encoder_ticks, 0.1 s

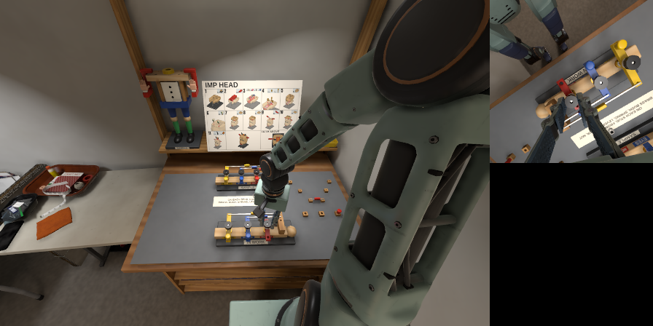R joints 24 18 36 138 -21 30 -133, 343 46 984, -1 0 -100, 31 95 0, 25. Torso joints 446. Base. Camera 3 134 1587, 73 -2 -68, -2 -100 0
2327,2254,2452,3614,1804,2384,535,25,446,0,0,2048

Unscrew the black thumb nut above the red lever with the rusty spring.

2327,2254,2450,3614,1805,2384,537,40,446,0,0,2048
